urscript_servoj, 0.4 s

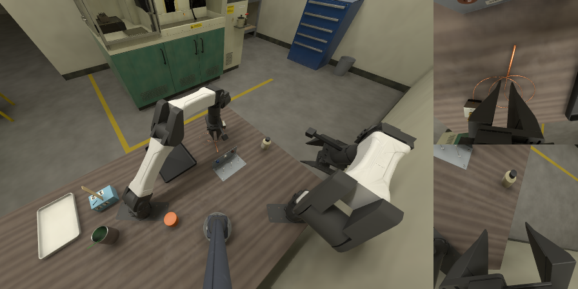R joints -49 -33 128 73 62 64, 245 -340 161, 48 15 -86, 84 -38 40, 75. L joints 36 51 50 78 93 51, 414 16 35, 5 4 -100, -26 97 2, 20. Camera -86 1 638, 61 1 -80, 2 -100 0
servoj([-0.8621, -0.5822, 2.2284, 1.2710, 1.0890, 1.1182]) # right
rq_move(0) # right
servoj([0.6242, 0.8883, 0.8814, 1.3528, 1.6306, 0.8848]) # left
rq_move(188) # left

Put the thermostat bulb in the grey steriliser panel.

servoj([0.6147, 0.8843, 0.9385, 1.3102, 1.6150, 0.8816]) # left
